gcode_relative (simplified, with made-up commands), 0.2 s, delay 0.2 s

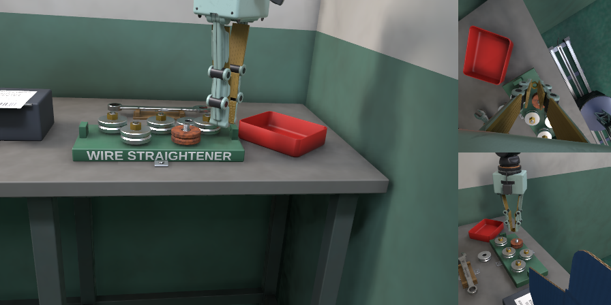R 910 405 90, -1 0 -100, -61 -79 1, 18. Camera 789 -317 307, 17 91 -37, 99 -16 7

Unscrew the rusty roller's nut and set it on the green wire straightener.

G91 G1 X-0.2 Y-0.1 Z-8.1 A0.0 B0.0 C0.0 S14.3
